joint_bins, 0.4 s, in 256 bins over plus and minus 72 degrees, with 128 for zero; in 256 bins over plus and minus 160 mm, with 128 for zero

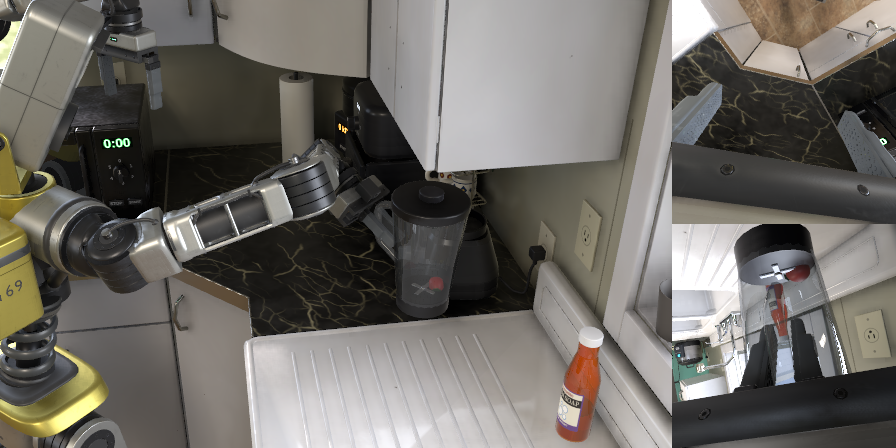R joints 113 42 -125 86 -116 110 -53, 498 -438 207, -4 -84 -53, 100 -4 0, 15. L joints 158 7 -105 77 -24 103 -112, 280 -12 462, 0 0 -100, 0 100 0, 110. Torso joints 475. Camera -581 -1090 948, 70 51 -49, 59 -81 0

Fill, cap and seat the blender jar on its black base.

137 129 130 145 122 122 118 0 128 128 128 128 128 128 128 255 128
